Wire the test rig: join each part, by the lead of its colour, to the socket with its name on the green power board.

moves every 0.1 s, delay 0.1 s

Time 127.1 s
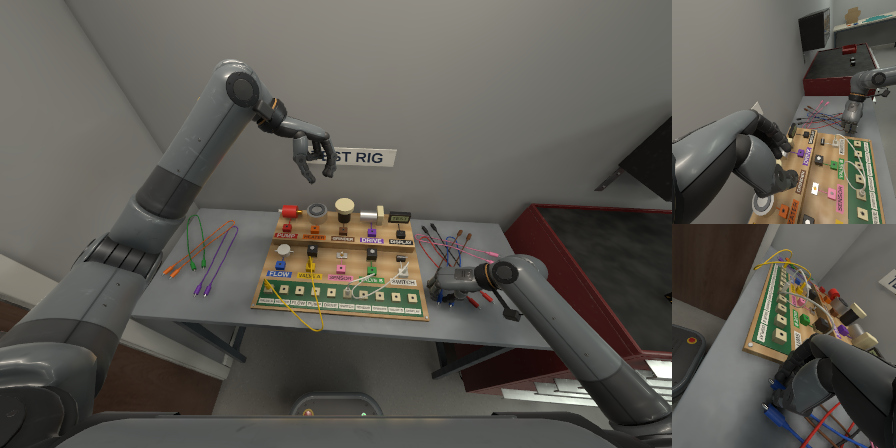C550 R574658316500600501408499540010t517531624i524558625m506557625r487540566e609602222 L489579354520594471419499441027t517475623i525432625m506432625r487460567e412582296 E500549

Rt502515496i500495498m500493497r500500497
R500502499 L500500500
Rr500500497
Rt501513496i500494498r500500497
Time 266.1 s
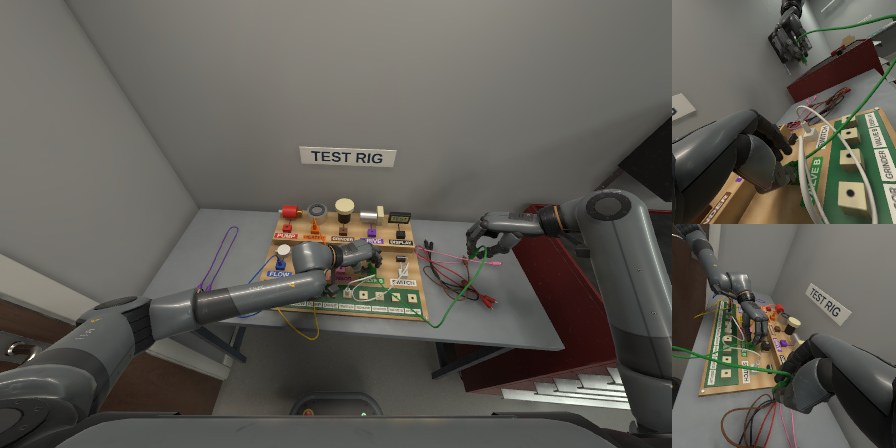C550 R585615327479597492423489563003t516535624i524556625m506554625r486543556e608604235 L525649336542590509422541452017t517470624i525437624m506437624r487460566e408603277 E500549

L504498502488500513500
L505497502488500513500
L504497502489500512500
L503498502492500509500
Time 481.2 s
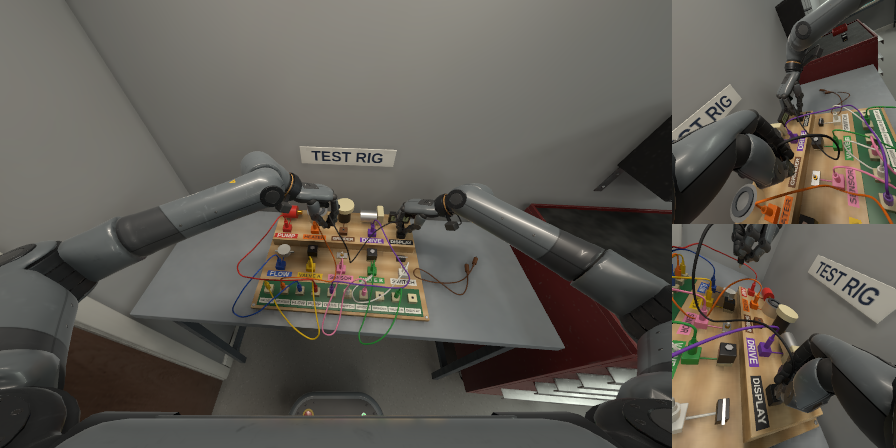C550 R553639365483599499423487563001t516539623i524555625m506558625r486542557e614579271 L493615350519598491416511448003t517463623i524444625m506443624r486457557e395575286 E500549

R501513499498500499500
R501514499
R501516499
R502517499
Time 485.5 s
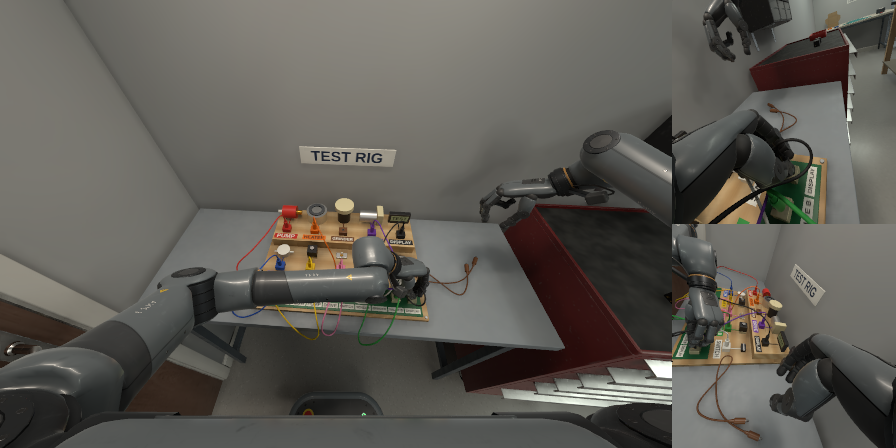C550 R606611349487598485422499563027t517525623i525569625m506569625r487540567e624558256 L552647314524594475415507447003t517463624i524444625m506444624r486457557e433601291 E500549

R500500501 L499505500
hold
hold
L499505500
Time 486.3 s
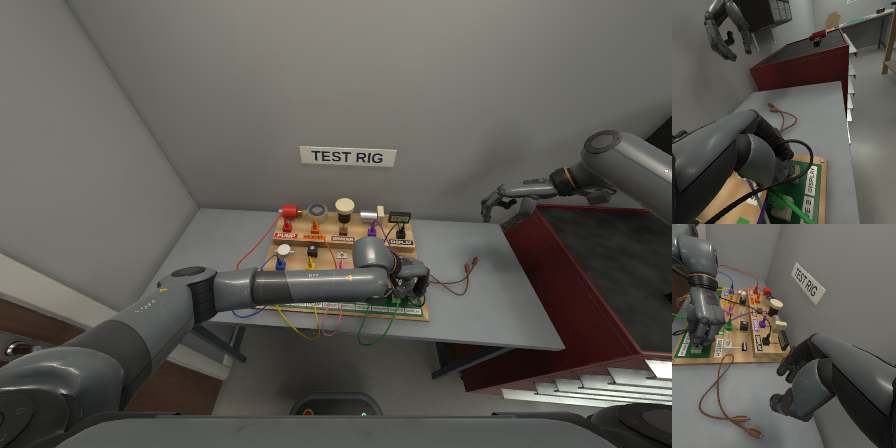C550 R606612348487598485422500563027t517525623i525569625m506569625r487540567e625558255 L552647314524594475415507447003t517463624i524444625m506444624r486457557e433601291 E500549

L500495501
L499496501
L498497502499500501500
L498500501
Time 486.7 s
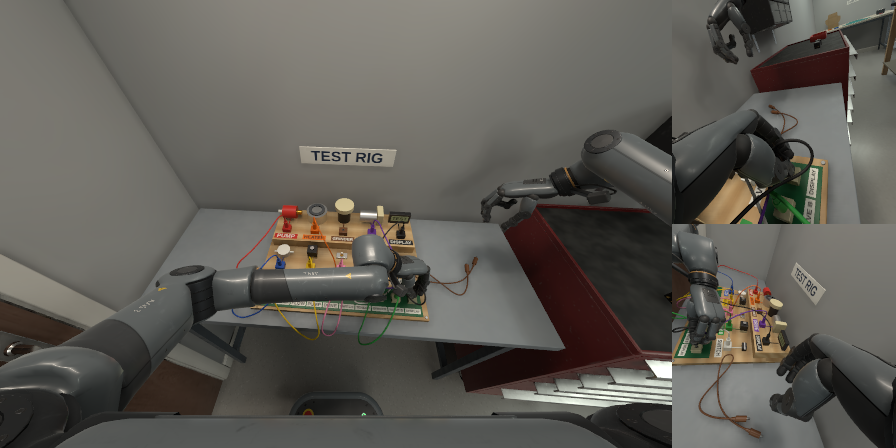C550 R606612348487598485422500563027t517525623i525569625m506569625r487540567e625558255 L552645314524594474415507447003t516463624i524444625m506444624r486457557e433600291 E500549

L499503501
L500505500
L500506499
L500506499
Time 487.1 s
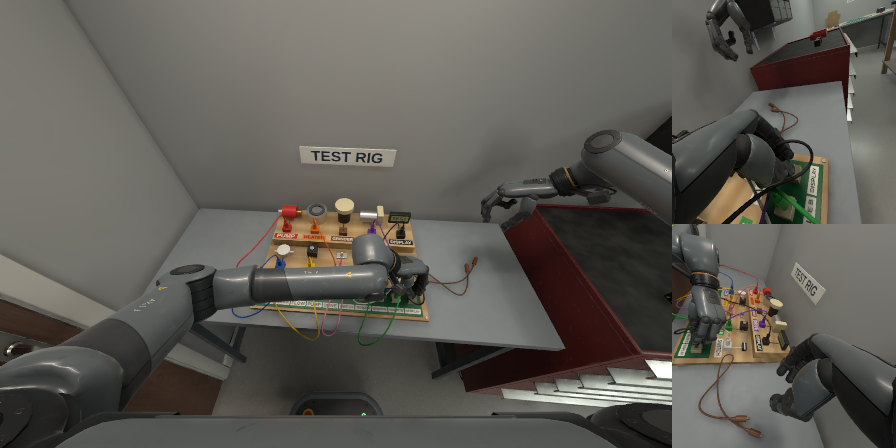C550 R606612348487598485422500563027t517525623i525569625m506569625r487540567e624558255 L552647315523594474415506447003t516463624i524444625m506444624r486457557e433600292 E500549

L500506500
hold
hold
hold
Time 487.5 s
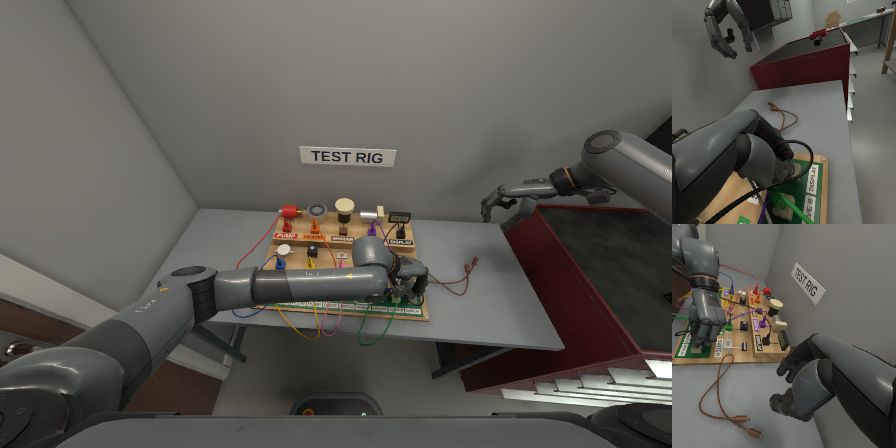C550 R606612348487598485422500563027t517525623i525569625m506569625r487540567e625558256 L552648315523594474415507447003t516463624i524444625m506444624r486457556e433601291 E500549

hold
L499504498503500501500
L499505496509500501500
L499506495510500502500
L499507496507500502500
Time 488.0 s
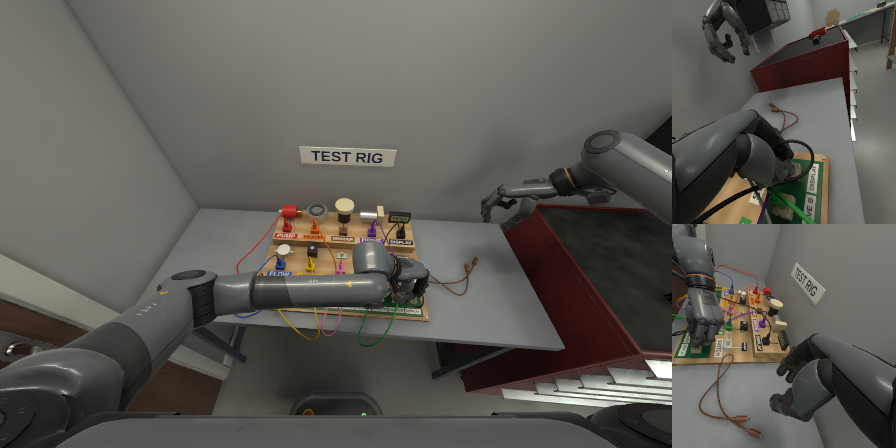C550 R606612348487598485422500563027t517525623i525569625m506569625r487540567e625558255 L552648314523596482415510448003t516463623i524444625m506444624r486457556e433602290 E500549

L499509497504500501500
L498510498
L497511499
L498509500
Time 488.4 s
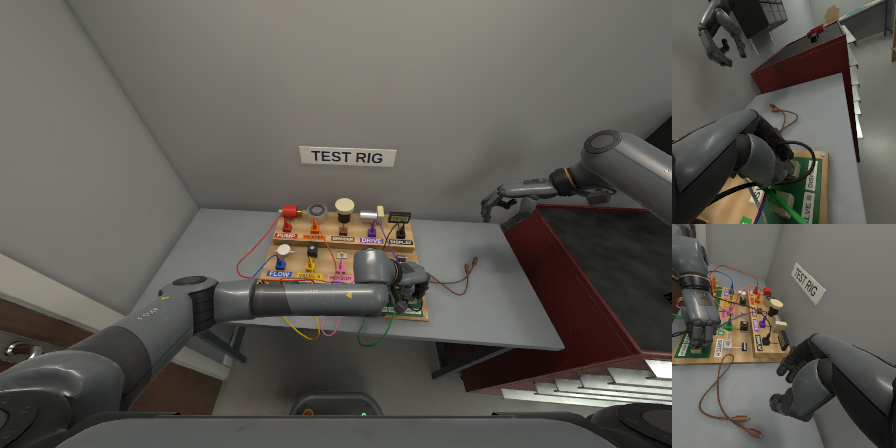C550 R606612349487598485422499563027t517525623i525569625m506569625r487540567e625558256 L552650314522597487415512449003t516463623i524444625m506443624r486457556e433604288 E500549

L498511499
L498512499
L498514499
L498515499
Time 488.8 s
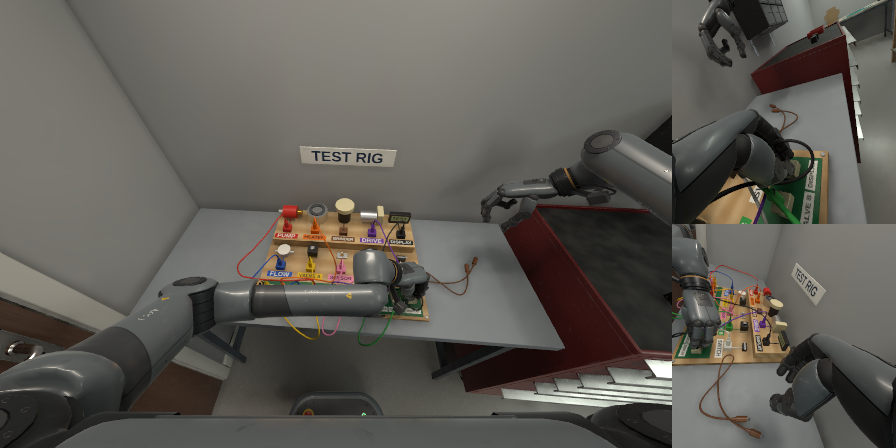C550 R606611349487598485422500563027t517525623i525569625m506569625r487540567e625558256 L552650314523597488415513449002t516462623i524444625m506443624r486457556e433604288 E500549

L501500501500500500500
hold
hold
hold
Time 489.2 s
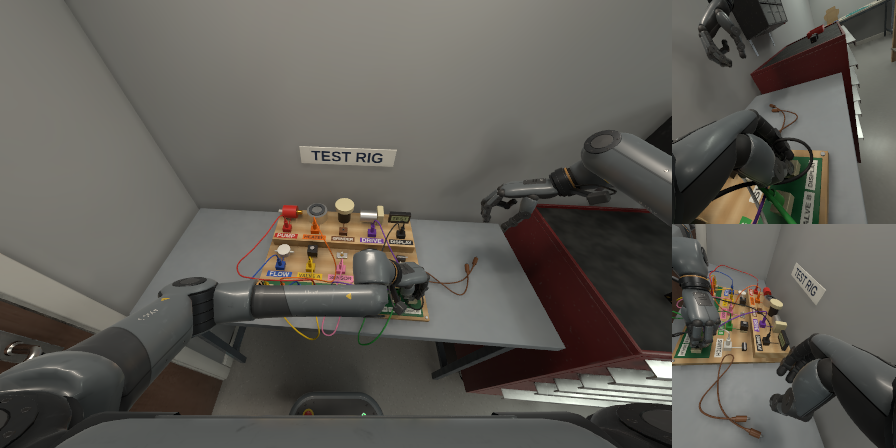C550 R606612348487598485422500563027t517525623i525569625m506569625r487540567e625558255 L552650314522597488415513449001t516461623i524446625m506442625r486457556e433604288 E500549

hold
hold
L501499501
L501497501
hold
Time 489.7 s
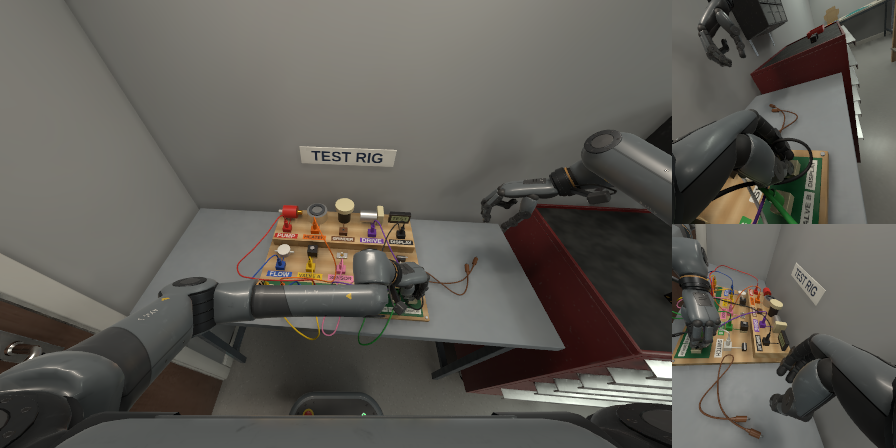C550 R606611348487598485422500563027t517525623i525569625m506569625r487540567e625558256 L552650314522597488415513449001t516461623i524445625m506442625r486457556e433604288 E500549

hold
L500500500500500500500
hold
hold
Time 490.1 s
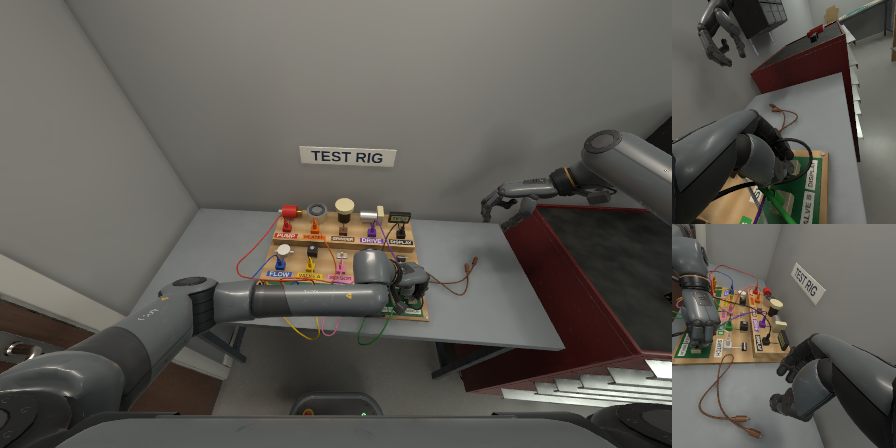C550 R606612348487598485422500563027t517525623i525569625m506569625r487540567e625558255 L552650314522597487415513449001t516461623i524445625m506442625r486457556e433604288 E500549

hold
R500504503t500501500i500498500m500498500 Lt504478491i499513495
R501509506500499500500t500502500 Lt503484494i499509497m500508496r500500501
R503516509501499499500t501510498i500495499m500495498r500500498 Lt502499498i500498499m500499498r500501505
R506523510502499497500t500501500i500499500m500499500r500501500 L500499500t501511500i501487500m500492499r500502507
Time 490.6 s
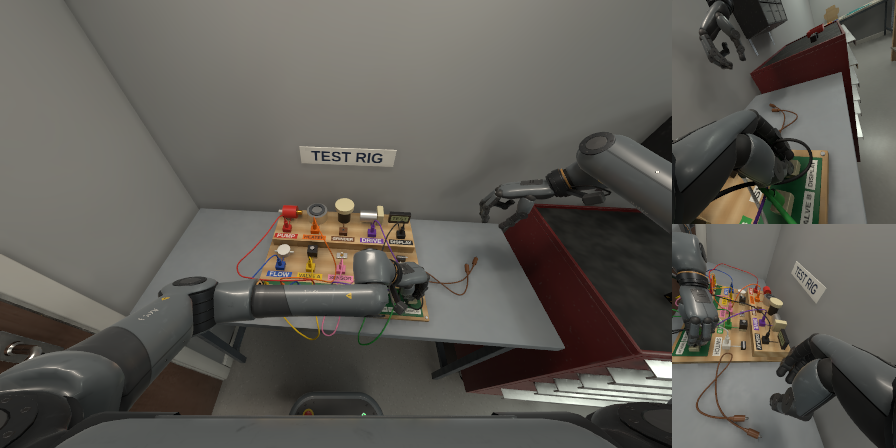C550 R606614350487598485422500562024t517526623i525567625m506567625r487540567e624560257 L552650314522597488415512449002t516461623i524444625m506442625r486458557e433604288 E500549

R509531509503498496500t501508498i500496499m500496499r500500499 L500494501t501514501i501486500m500490500r500501506
R511536507504498496500t499497501i500501501m500501501r500500501 L499487503500500499500t500515502i501488500m500491501r500501505
R514538501506498495500t500503499i500498499m500498499r500500499 L497479505t500511501i500496500m500496501r500501504
R516536494507498494500t499496501i500502500m500502500r500500501 L495472506t500506500m500499500
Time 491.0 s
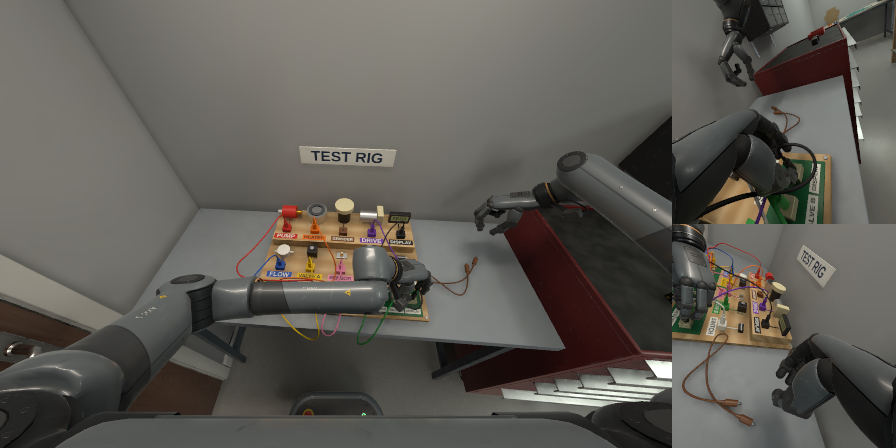C550 R610628354493599489420501560017t517531623i525565625m506564624r487540566e622567261 L551646314523597487415513449028t517475624i526431625m506431625r487459565e432603288 E500549

R515531490507498495500i500501500 L494465507t500499500i500501500
R513524489506498496500m500502501 L494462507t500497500
R510516491504498498500 L495459507
R507509494503499499500e502499493 L494458507t500498500
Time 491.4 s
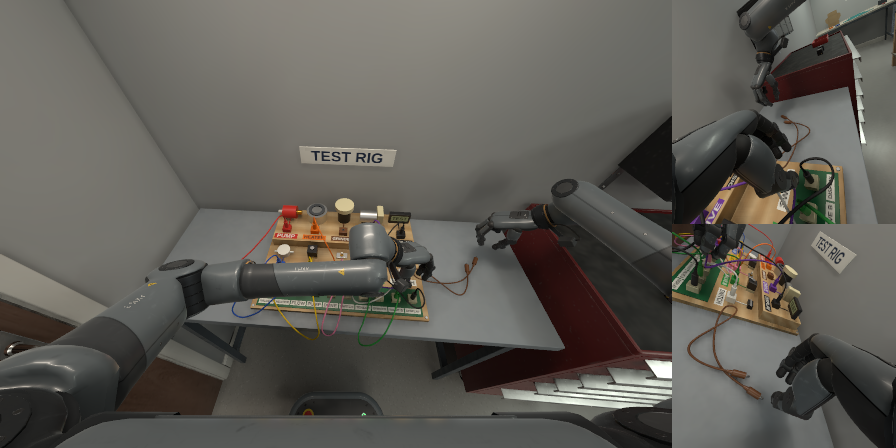C550 R617641350500600499418501558021t517529623i525566624m506566624r487540567e622571257 L549630318523597488415513449029t517476624i526431625m506431625r487460567e429598293 E500549

R503505497e502496498 L491460509499499501500
Re501497500 L485464514498498501500
L477467521496498501500
L469471528495498501500
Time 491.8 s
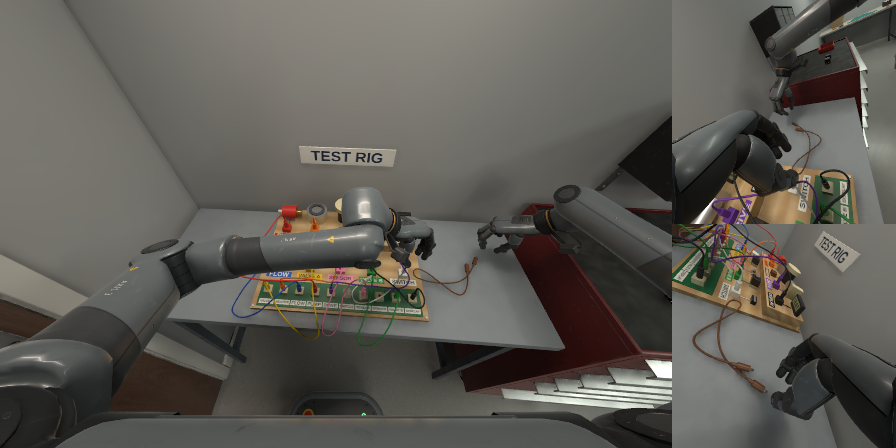C550 R618643349500600501418500557021t517528623i525566624m506566625r487540567e623570255 L544613323522596486416512447027t517475624i526431625m506431625r487460567e426589298 E500549

L465473530495498501500
L463474529495498501500
L461474528496498501500
L460474527496498501500
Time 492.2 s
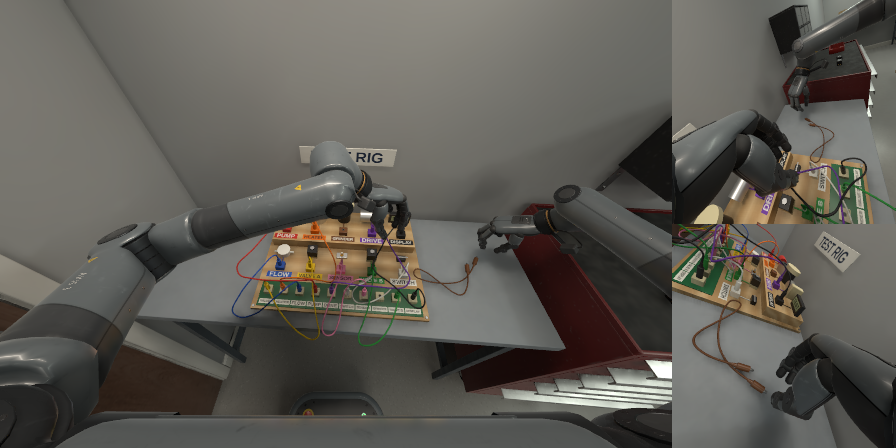C550 R618642349500600501418500557021t517528623i525566624m506566625r487540567e623570255 L528601335522595479418507444027t517475624i526431625m506431625r487460567e417580299 E500549

L459475525496498501500
L457476524497499501500
L456477522497499501500
L456477520
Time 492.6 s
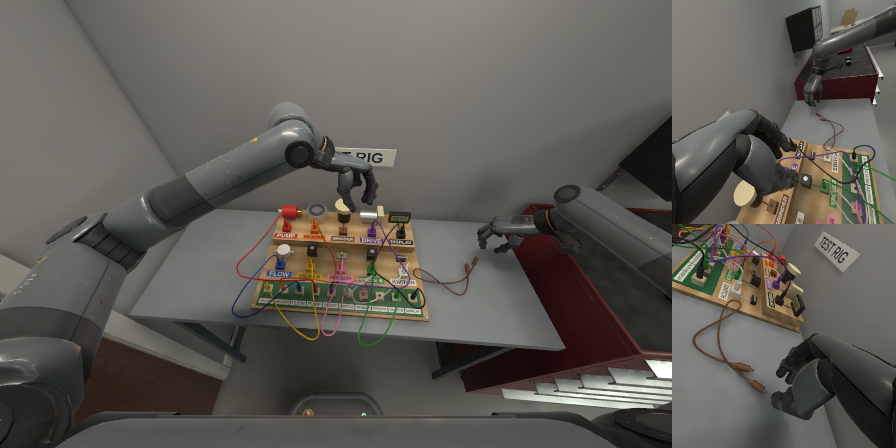C550 R618642349500600501418500557021t517528623i525566624m506566625r487540567e623570255 L512592344521595476419504442027t517475624i526431625m506431625r487460567e408573297 E500549

L458478517498499500500
L461480515498499501500e486485494
L470484511498500501500
L480490507
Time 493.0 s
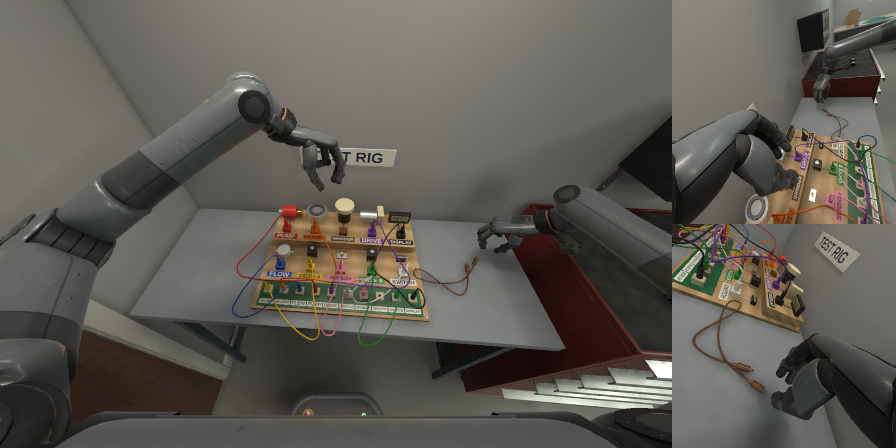C550 R618643349500600501418500557021t517528623i525566624m506566625r487540567e623570255 L492581353521594473420501441027t517475624i526431625m506431625r487460567e401568294 E500549

L491496504
hold
hold
L500500499
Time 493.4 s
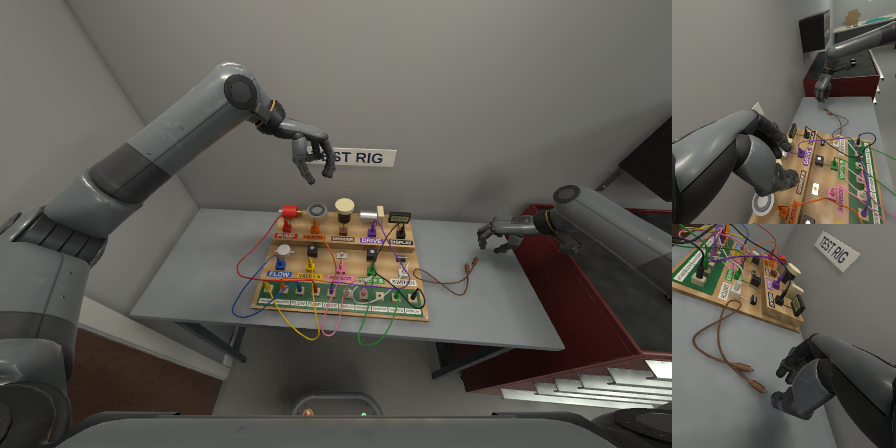C550 R618643349500600500418500557021t517528623i525566624m506566625r487540567e623570255 L489579354521594472419501441027t517475624i526431625m506431625r487460567e400566294 E500549

hold
R497505499
R494512498
R491520496500499500500
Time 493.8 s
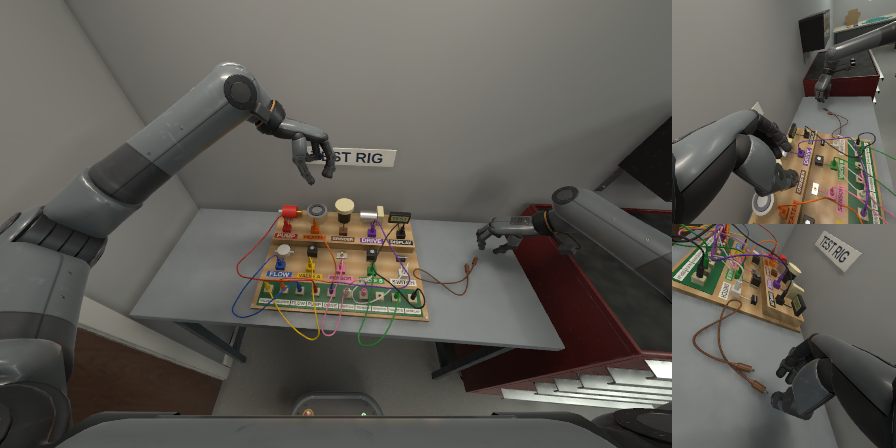C550 R618644349500600501418500557021t517528623i525566624m506566625r487540567e623571255 L489579354521594472419501441027t517475624i526431625m506431625r487460567e400566294 E500549

R490524496
R491524497500499499500
R495521498
R497516499
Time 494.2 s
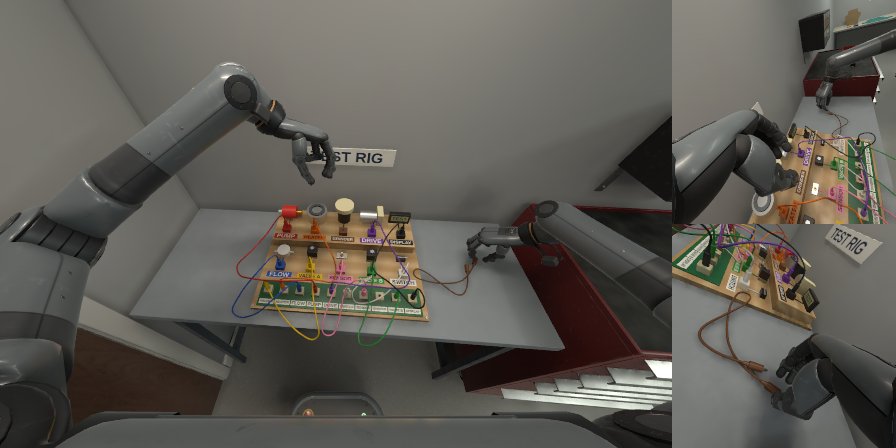C550 R614653348501600500417500556021t517528623i525566624m506566625r487540567e622575255 L489579354521594472419501441027t517475624i526431625m506431625r487460567e400566294 E500549

R499511499
R500506499 L500500500
R500503500
R500501500
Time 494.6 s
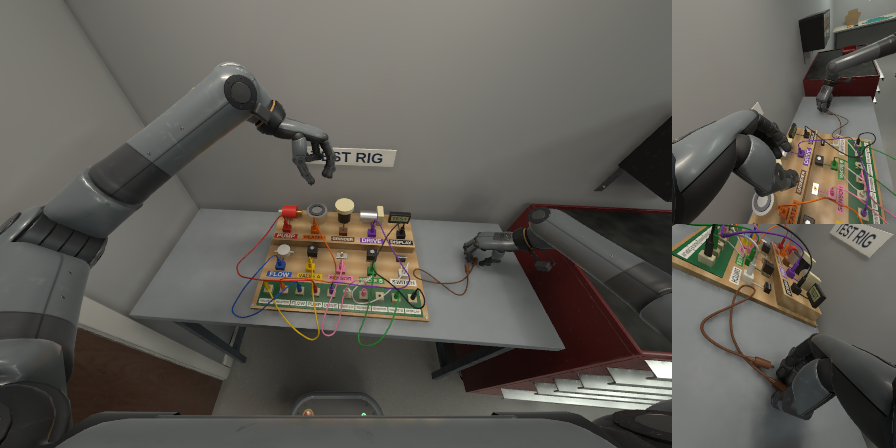C550 R614658347501600500417501556021t517528623i525566624m506566625r487540567e620578255 L489579354521594472419501441027t517475624i526431625m506431625r487460567e400566293 E500549

R500501500
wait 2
Rt500504500i500496500m500495500
hold
Rt500504500i500496500m500495500
Rt500504500i500496500m500495500
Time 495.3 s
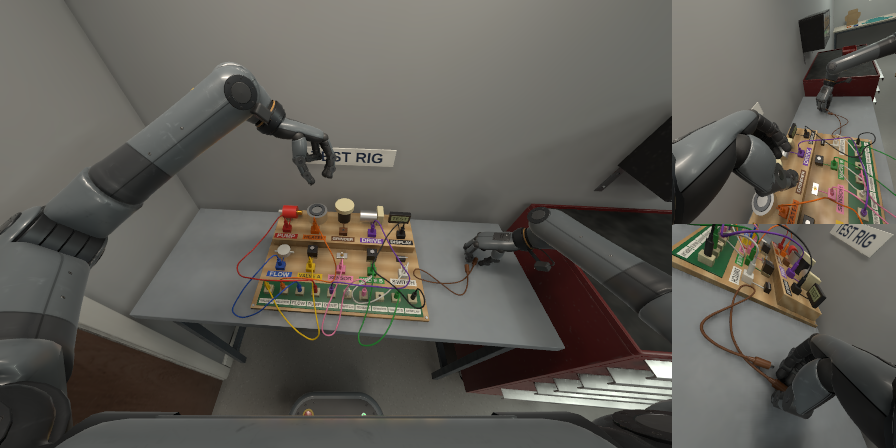C550 R614658348501600501417501556016t517531623i525563624m506563625r487540567e620578256 L489579354521594472419501441027t517475624i526431625m506431625r487460567e400566294 E500549

R500502500t500504500i500496500m500495500
Rt500504500i500495500m500495500
Rt500499500i500495500m500499500
Rt501505498i500498499m500498498r500500499
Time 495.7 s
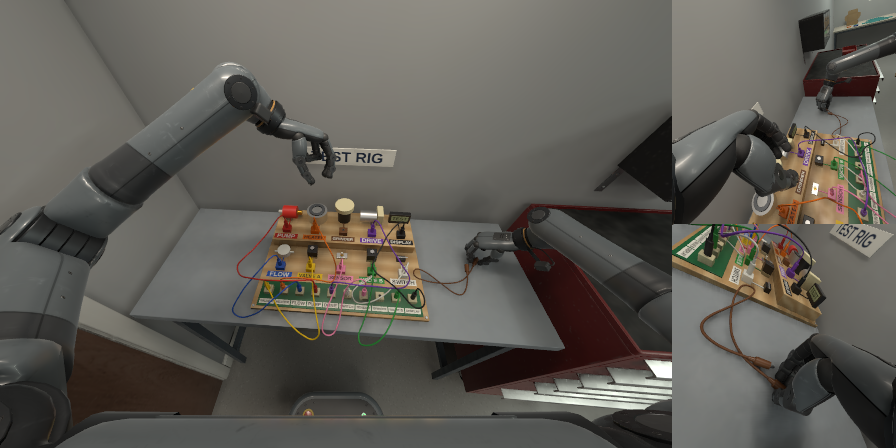C550 R614658348501600501417501556010t517533624i525560625m506558625r487540567e620578256 L489579354521594472419501441027t517475624i526431625m506431625r487460567e400566294 E500549

R501502499t501511496i500497498m500496497r500500497
Rt502517495i500495498m500494497
Rt502515496r500500497
Rt502513496i499493498r500500497
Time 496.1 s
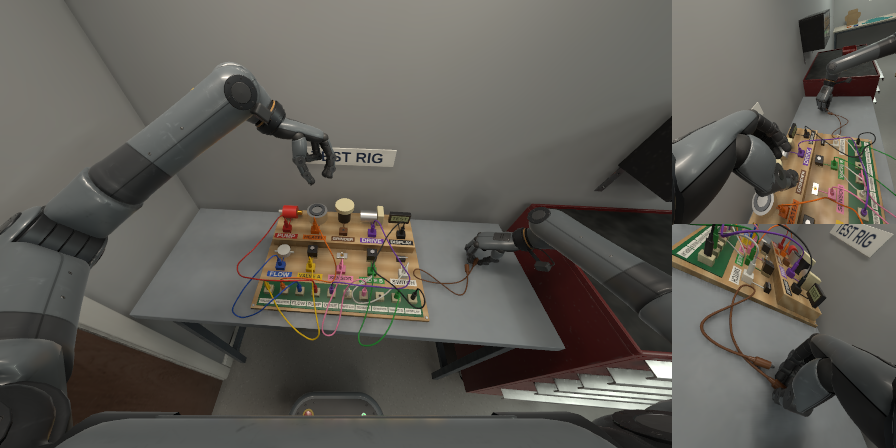C550 R614658348501600501417501556007t517534623i525559624m506557624r487540565e620578256 L489579354521594472419501441027t517475624i526431625m506431625r487460567e400566294 E500549

Rt501512496m500493497r500500497
Rr500500497
hold
Rr500500497
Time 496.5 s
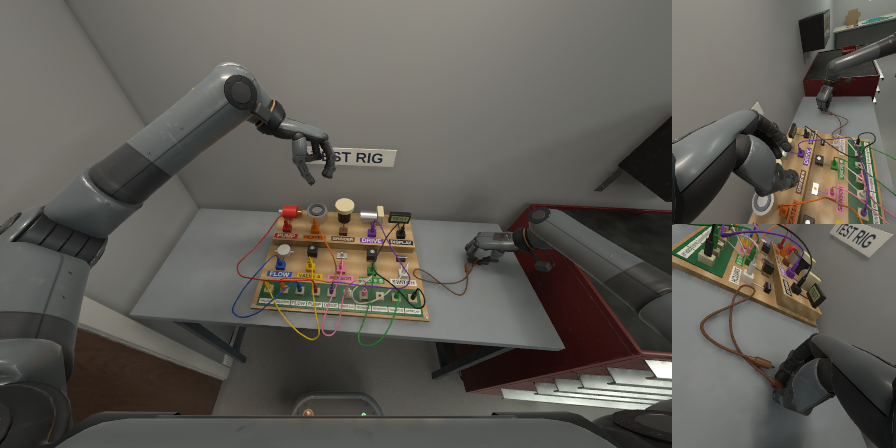C550 R614658348501600501417501556007t517535623i525559625m506557624r487541561e621578256 L489579354521594472419501441027t517475624i526431625m506431625r487460567e400566294 E500549

hold
R500500500 Lt500505500i500495500m500495500
R500498500501499501500r500501498
R500495500
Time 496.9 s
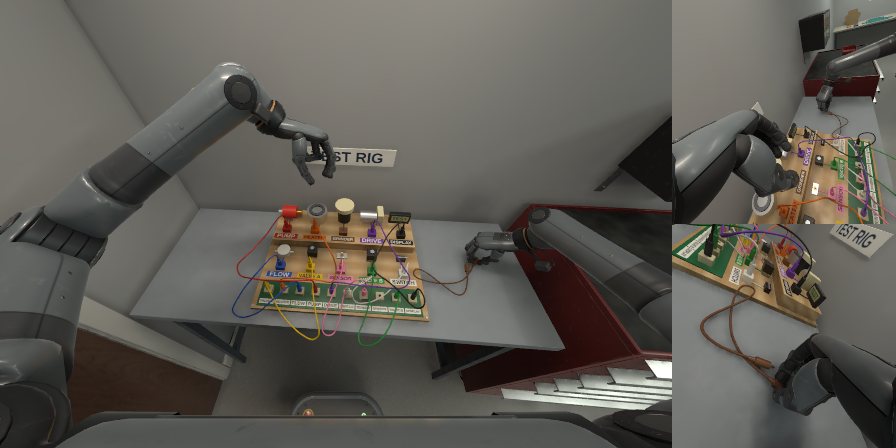C550 R614658348501600501417500556007t517534623i525559625m506557624r487541558e620578256 L489579354521594472419501441032t517477624i526429625m506429625r487460567e400566294 E500549

R500492499502499501500 Li500499500
R499488499503498502500r500502499
R499485500504498502500
R499483499505497503500
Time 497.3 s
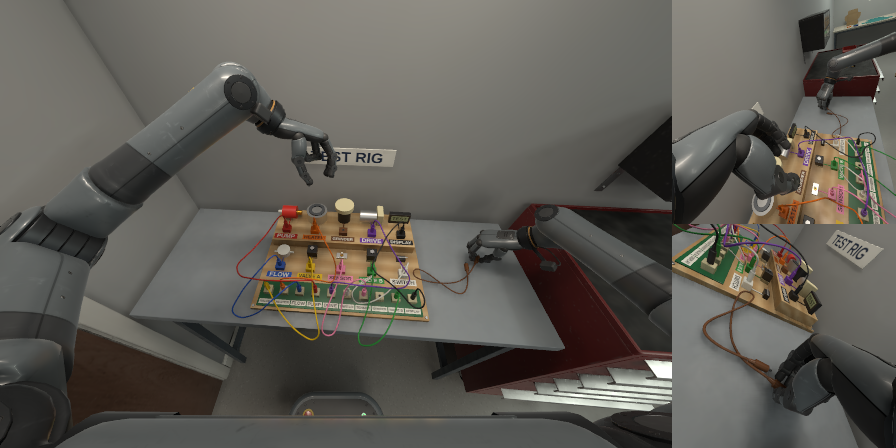C550 R613655347499600504416497554007t517534623i525559625m506557624r487542557e621577254 L489579354521594472419501441037t517479624i526426625m506426625r487460567e400566294 E500549

R499480499506496504500
R499477499507495504500
R499474499508495504500
R499471498508494504500
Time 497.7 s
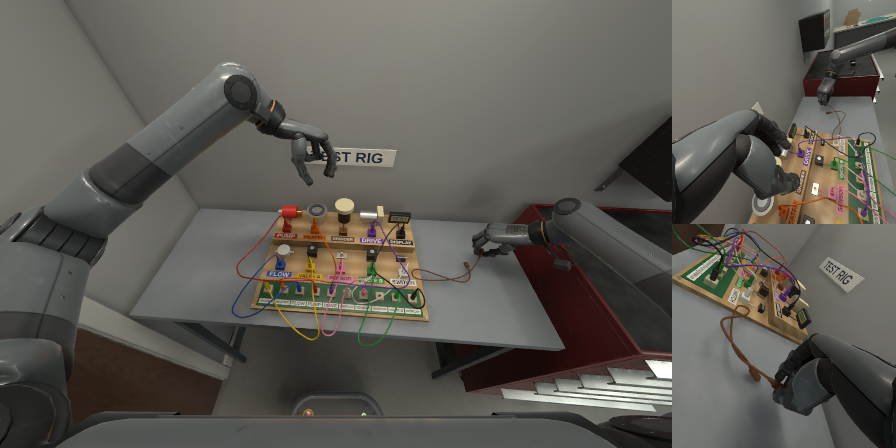C550 R613645347493599514413487548007t517534623i525559625m506557624r486543556e623575250 L489579354521594472419501441037t517480624i526427625m506426625r487460567e400566293 E500549

R499467499509493505500
R499463499510492505500e504489493
R499461499511491505500e504488493
R498458498512490505500
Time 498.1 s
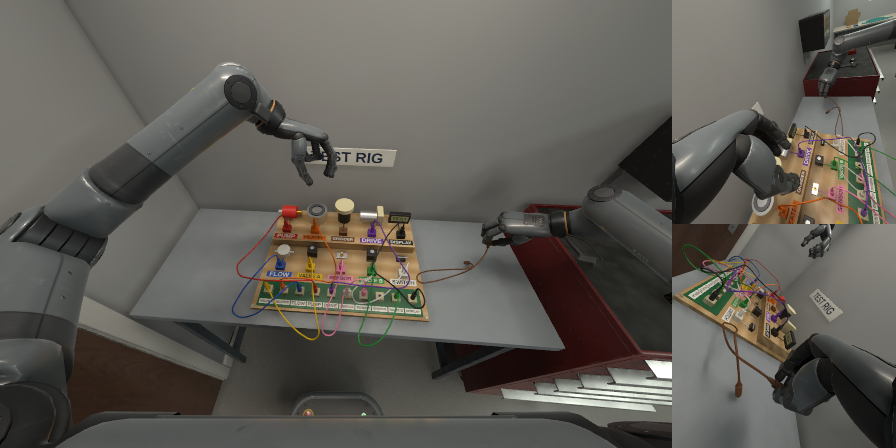C550 R612630347484595527410475535007t517534623i525559625m506557624r486543556e625571246 L489579354521594472419501441037t517480624i526427625m506426625r487460567e400566294 E500549

R498456498513489505500
R499454499513489505500
R499453499513489504500e501494499
R498451499513489503500e501492499
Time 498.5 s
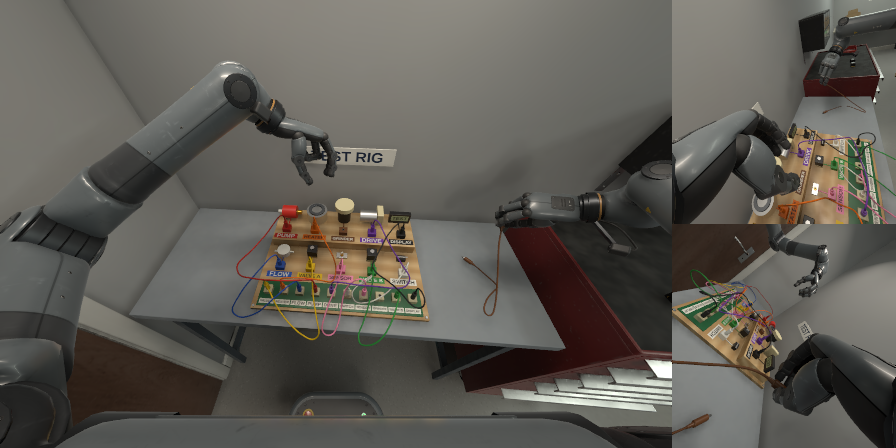C550 R611610347472587541408464514007t516534623i525559625m506557624r486543556e626567243 L489579354521594472419501441037t517480624i526427625m506426625r487460567e400566294 E500549

R497450499513489503500e500499502
R497450499514489502500e499505505
R497450500514490502500
R497450500513490501500e498502510
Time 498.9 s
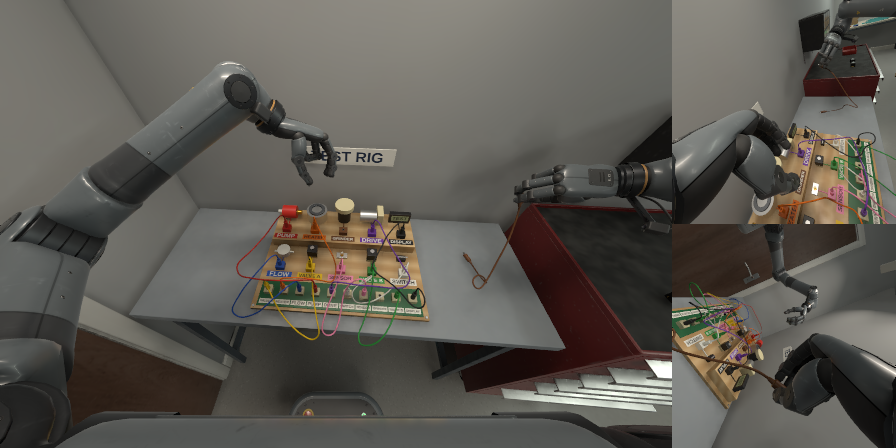C550 R609587347462576553409461491007t516534623i525559625m506557624r486543556e626566244 L489579354521594472419501441037t517480624i526427625m506426625r487460567e400566294 E500549

R496450500513491500500e497505512
R494449500513492500500e498500513
R493450500512492500500e499492512
R492449499511493500500e500486513
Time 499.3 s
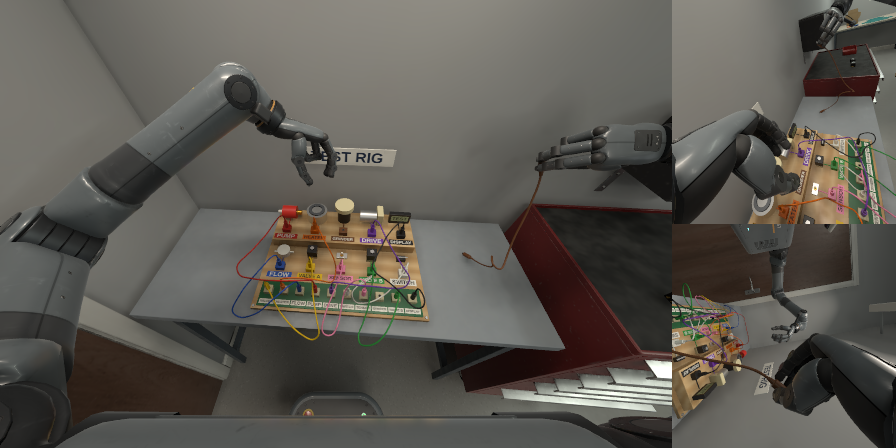C550 R607565347454564561411464471007t516534623i525559625m506557624r486543556e625567248 L489579354521594472419501441037t517480624i526427625m506426625r487460567e400566294 E500549

R491449499511494500500e499488513
R490449499511494499500e498487513
R488449499511495499500e498486513
R486449499510496500500e498483514
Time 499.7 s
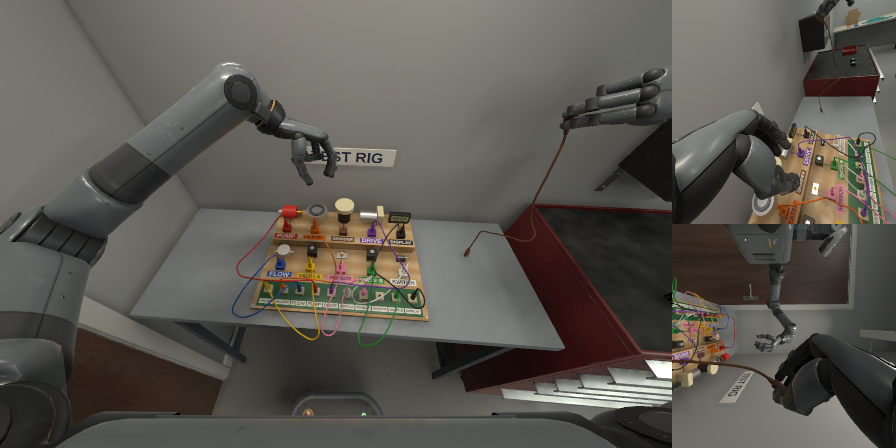C550 R603542347449554566414471457007t516534623i525559625m506557624r486543556e625562254 L489579354521594472419501441037t517480624i526427625m506426625r487460567e400566294 E500549

R484451498509496500500e497484514
R483451497508496500500e497483514
R481452496507497500500e496482512
R478453495506498500500
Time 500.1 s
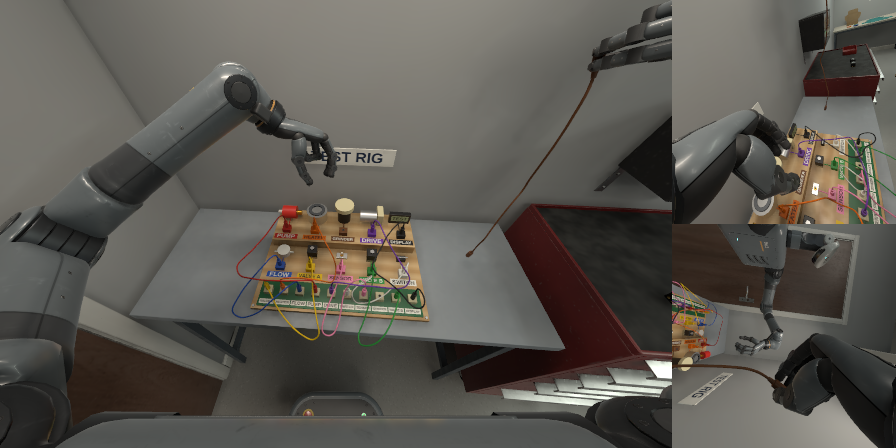C550 R596520346445546570417478449007t516534623i525559625m506557624r486543556e623554260 L489579354521594472419501441037t517480624i526427625m506426625r487460567e400566294 E500549

R476454495506498500500
R474456495506498499500m500494498
R471458494505498499500
R468460494504498500500e492483513
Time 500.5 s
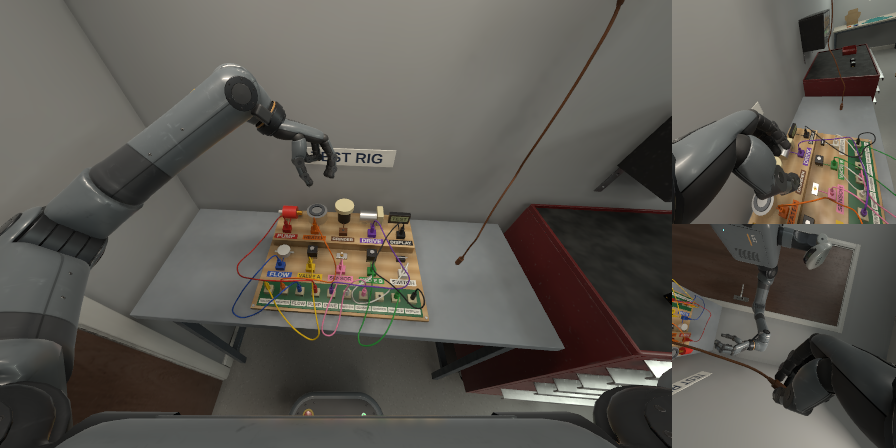C550 R585501344443541572418483445007t516534623i525559625m506557625r486543556e621547266 L489580354521594472419500441037t517480624i526427625m506426625r487460567e400566294 E500549

R466461493504498500500e491482513
R465463493504499499500e490482513
R463466493503499499500e489482514
R460468493503499499500e488483514
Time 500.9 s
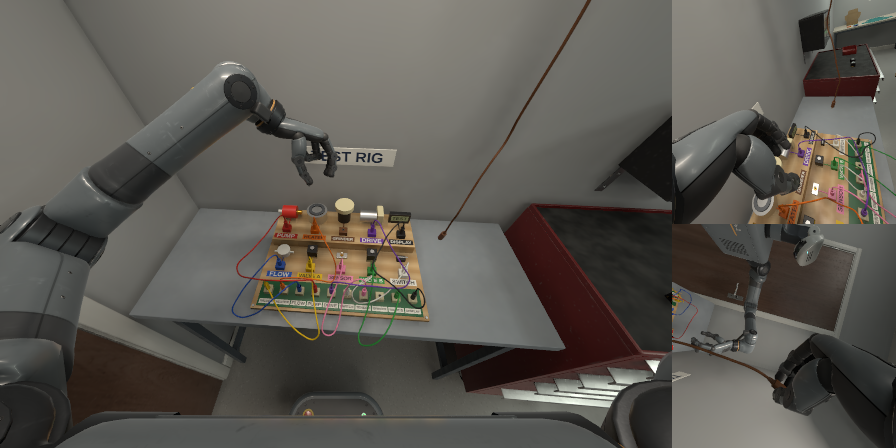C550 R570483341442538572420487442007t516534623i525559625m506557625r486543556e617538272 L489579354521594472419501441037t517480624i526427625m506426625r487460567e400566294 E500549

R458470493503499499500
R457473493503500499500
R455475493503500499500
R454478494503500498500
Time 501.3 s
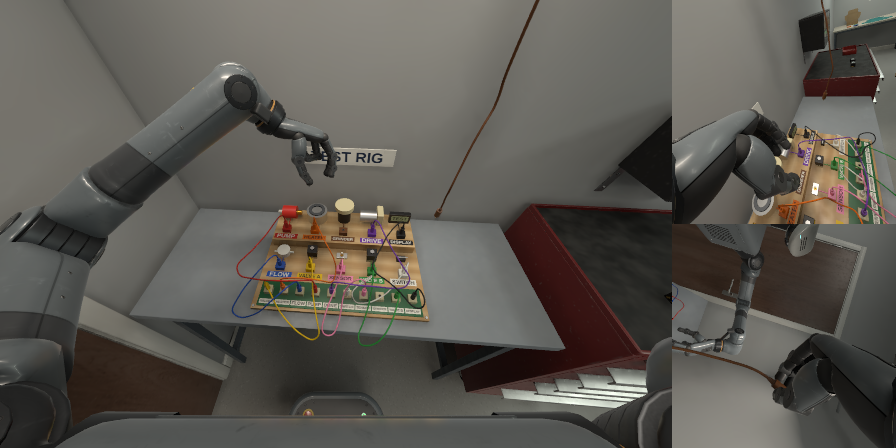C550 R551471338442536573420492441007t516534623i525559625m506557625r486543556e611531279 L489579354521594472419500441037t517480624i526427625m506426625r487460567e400566294 E500549

R454480495e483482511
R456482496502500499500
R459484496502500499500
R462487496502500499500
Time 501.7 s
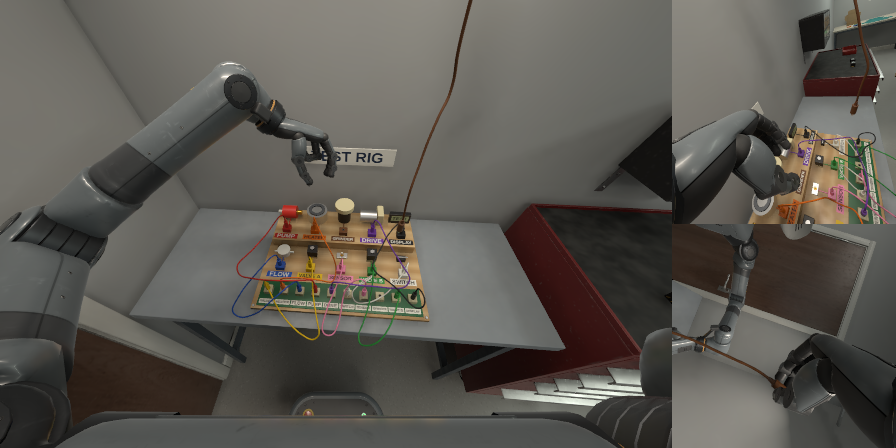C550 R534463336443536574420495441007t516534623i525559625m506557625r486543556e602523285 L489579354521594472419501441037t517480624i526427625m506426625r487460567e400566294 E500549

R465489497502500499500
R468490497502500500500
R471492498502500500500
R475493498e489490502
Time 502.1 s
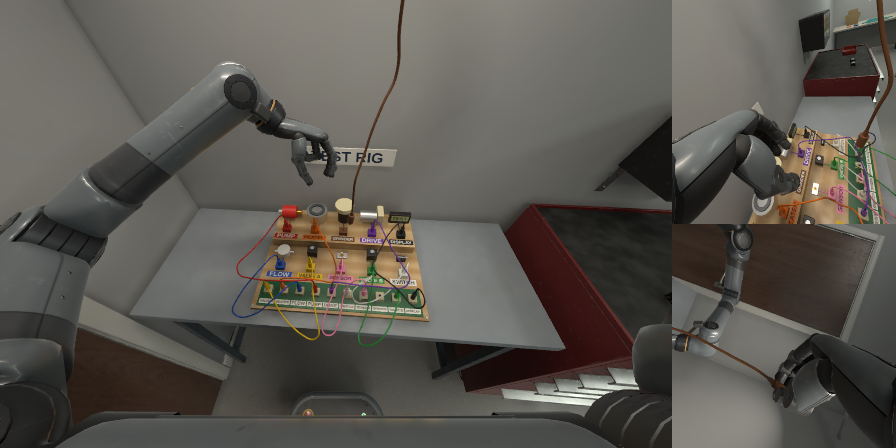C550 R517458334444535575420498441007t516534623i525559625m506557625r486543556e594517289 L489579354521594472419501441037t517480624i526427625m506426625r487460567e400566294 E500549

R478494499501501500500
R482495499501501500500
R485496498
R488497499501500500500
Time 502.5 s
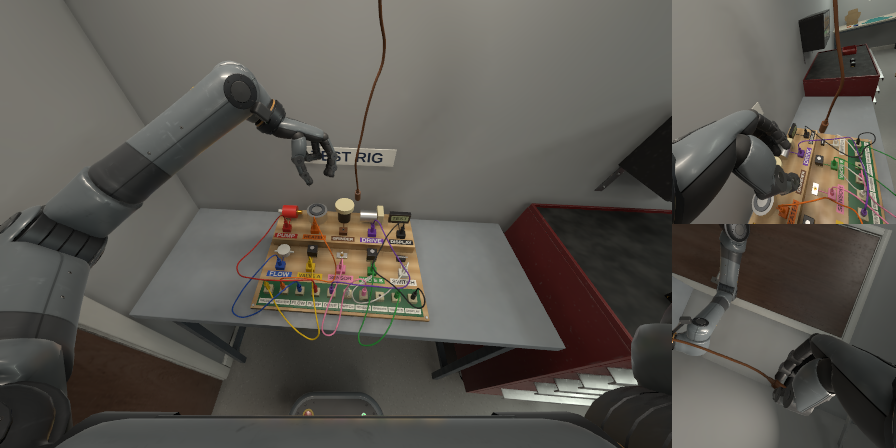C550 R507455334445534576419499441007t516534623i525559625m506557625r486543556e589513290 L489579354521594472419501441037t517480624i526427625m506426625r487460567e400566294 E500549

R491498499
R495499500
R498499500
hold
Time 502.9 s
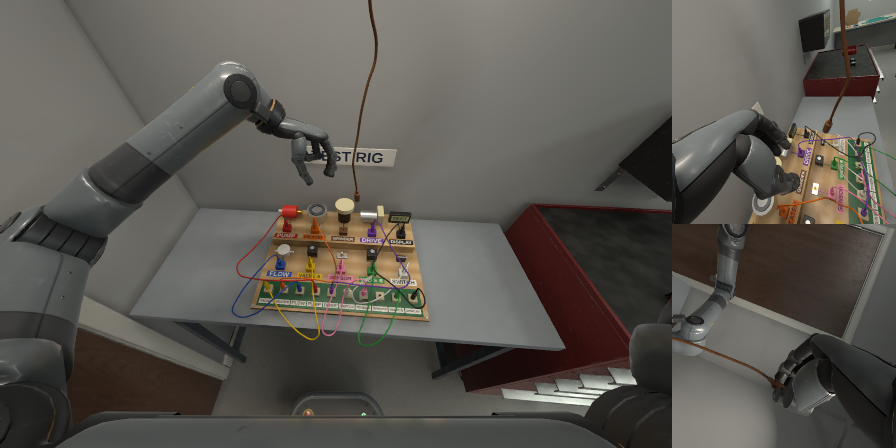C550 R504454334445534576419500441007t516534623i525559625m506557625r486543556e587512291 L489579354521594472419501441037t517480624i526427625m506426625r487460567e400566294 E500549

hold
hold
hold
hold
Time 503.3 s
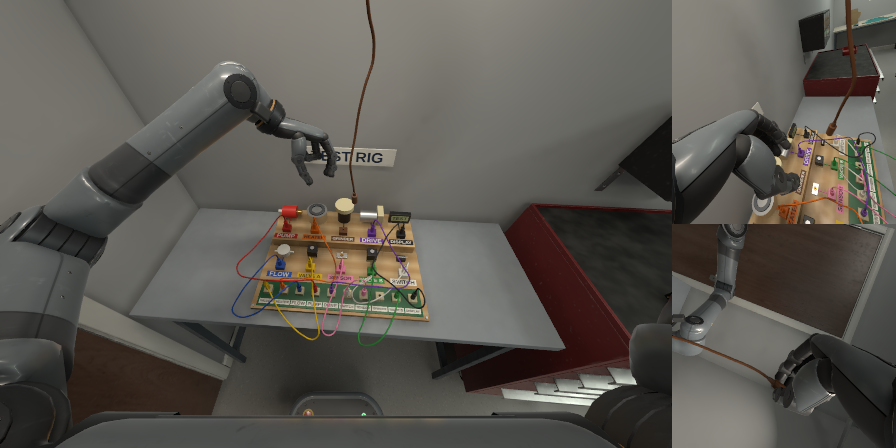C550 R504454334445533576419500441007t516534623i525559625m506557625r486543556e587512291 L489579354521594472419501441037t517480624i526427625m506426625r487460567e400566294 E500549

hold
L511500490503498496500
L522501479505496492500
L525501474506496491500
